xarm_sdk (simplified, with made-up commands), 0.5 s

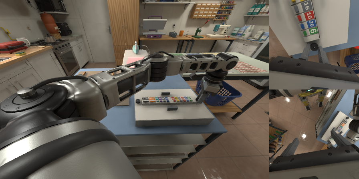R 279 -42 443, 0 0 -100, 0 100 0, 110. L 594 85 77, 0 0 -100, 93 37 0, 28. Base. Head 48 39. Camera 97 64 425, 52 58 -63, 74 -67 0
right.set_servo_cartesian([279.0, -41.6, 442.8, 179.9, 0.0, -180.0])
right.set_gripper_position(850)
left.set_servo_cartesian([593.6, 85.0, 77.5, 179.8, 0.1, 112.0])
left.set_gripper_position(216)
base.move(0.0, 0.0, 0.0)
head.move(48.1, 39.0)

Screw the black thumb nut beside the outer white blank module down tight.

right.set_servo_cartesian([278.8, -41.8, 442.9, 179.9, 0.0, -180.0])
left.set_servo_cartesian([596.1, 87.4, 77.7, 179.8, 0.0, 174.0])
left.set_gripper_position(154)
base.move(-0.1, 0.1, 0.0)
head.move(48.1, 38.9)
